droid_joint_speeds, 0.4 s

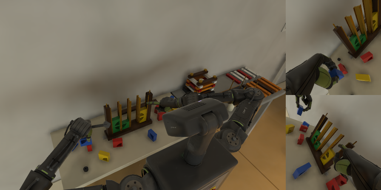R joints 115 71 -116 136 57 -39 47, 420 -165 920, 22 15 -96, 79 56 27, 0, tips 28 84 87, 27 143 97, 6 40 64, -10 38 59, -21 38 54. L joints 103 75 -90 128 75 -71 42, 425 265 946, 0 3 -100, -97 24 0, 18, tips 16 -29 124, 23 -63 125, 6 -62 126, -10 -41 56, -22 -42 51. Torso joints 318. Base. Camera -190 346 1736, 64 -40 -66, -49 -87 5

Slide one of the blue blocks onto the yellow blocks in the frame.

[0.00, 0.00, 0.00, 0.00, 0.00, 0.00, 0.00, 1.00, 0.000, 0.000, 0.000, 0.000, 0.000, 0.000, 0.000, 0.000, 0.000, 0.000, 0.000, 0.000, 0.000, 0.000, 0.000, 0.16, -0.82, 0.16, -0.11, -0.01, -0.50, 0.74, 0.97, 0.000, 0.000, 0.000, 0.000, 0.000, 0.000, 0.000, 0.000, 0.000, 0.000, 0.000, 0.000, 0.000, 0.000, 0.000, 0.001, 0.000, 0.000, 0.000]
